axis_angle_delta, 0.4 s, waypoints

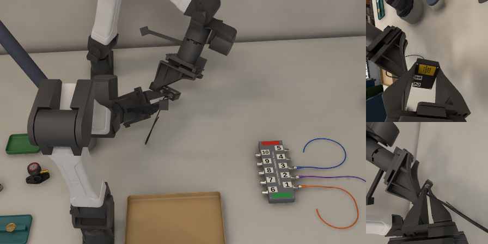R 243 20 111, 65 64 -41, 21 -67 -71, 8. L 229 87 101, -47 -41 -78, 32 74 -59, 49. Camera 226 -893 931, 4 71 -71, 99 -11 -4

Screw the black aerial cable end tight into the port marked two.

right position: 0.2 0.0 -0.1; rotation: 0.43 0.71 -0.56 7.5; gripper: 0.0
left position: 0.2 0.0 -0.1; rotation: 0.19 -0.96 0.18 0.6; gripper: 3.9
